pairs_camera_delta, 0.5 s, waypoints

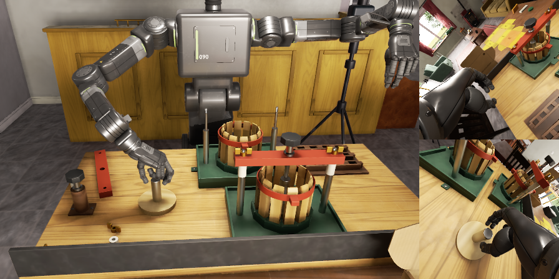R -169 125 1020, -1 88 47, 100 -1 4, 43, tips 15 18 124, 23 76 126, 6 76 125, -10 40 66, -21 39 60. L 547 -176 995, -1 89 46, 19 -45 87, 19, tips 15 -29 125, 24 -64 126, 7 -64 126, -10 -40 66, -21 -39 60. Base. Camera 674, 0 -89 -46

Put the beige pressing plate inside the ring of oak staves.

R: position x=+0 y=+2 z=+1 rotation rx=-0.1 ry=+0.0 rz=+0.0 grip=-18 thumb thumb_x=+0 thumb_y=+7 thumb_z=+0 index index_x=+0 index_y=-11 index_z=+0 middle middle_x=+0 middle_y=-10 middle_z=+0 ring ring_x=+0 ring_y=+1 ring_z=+0 little little_x=-1 little_y=+0 little_z=+0 | L: position x=+0 y=+0 z=+0 rotation rx=+0.0 ry=+0.0 rz=+0.0 thumb thumb_x=+0 thumb_y=+0 thumb_z=+0 index index_x=+0 index_y=+0 index_z=+0 middle middle_x=+0 middle_y=+0 middle_z=+0 ring ring_x=+0 ring_y=+0 ring_z=+0 little little_x=+0 little_y=+0 little_z=+0 | base forward=+0 left=+0 turn_left=+0.0
